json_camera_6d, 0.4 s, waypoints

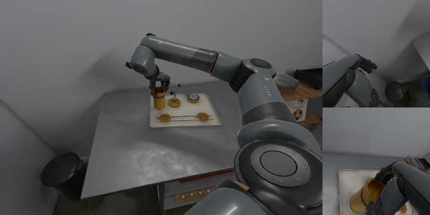R -11 -78 651, 1 74 67, 65 -51 56, 52, tips 16 13 124, 27 82 125, 6 81 124, -13 41 58. L -449 -18 323, 0 74 67, 53 57 -63, 96, tips 17 13 122, 29 -106 123, 6 -107 125, -18 -107 121. Base. Head -32 42. Camera 1332, 0 -74 -67
{"right": {"position": [-0.011, -0.078, 0.651], "rotation": [-0.763, -0.430, 0.482, 0.646, -0.514, 0.564], "gripper": 0.052, "thumb": [0.016, 0.013, 0.124], "index": [0.027, 0.082, 0.125], "middle": [0.006, 0.081, 0.124], "ring": [-0.013, 0.041, 0.058]}, "left": {"position": [-0.449, -0.018, 0.323], "rotation": [0.850, -0.354, 0.389, 0.526, 0.572, -0.629], "gripper": 0.096, "thumb": [0.017, 0.013, 0.122], "index": [0.029, -0.106, 0.123], "middle": [0.006, -0.107, 0.125], "ring": [-0.018, -0.107, 0.121]}, "base": [0.000, 0.000, 0.000], "head": [-0.554, 0.738]}

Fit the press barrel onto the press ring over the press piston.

{"right": {"position": [0.057, -0.076, 0.607], "rotation": [-0.764, -0.426, 0.484, 0.645, -0.511, 0.568], "gripper": 0.037, "thumb": [0.019, 0.039, 0.119], "index": [0.026, 0.066, 0.123], "middle": [0.006, 0.068, 0.121], "ring": [-0.013, 0.042, 0.057]}, "left": {"position": [-0.448, -0.017, 0.322], "rotation": [0.850, -0.354, 0.389, 0.526, 0.573, -0.628], "gripper": 0.096, "thumb": [0.017, 0.013, 0.122], "index": [0.029, -0.106, 0.123], "middle": [0.006, -0.107, 0.125], "ring": [-0.018, -0.107, 0.121]}, "base": [0.000, 0.000, 0.000], "head": [-0.553, 0.738]}
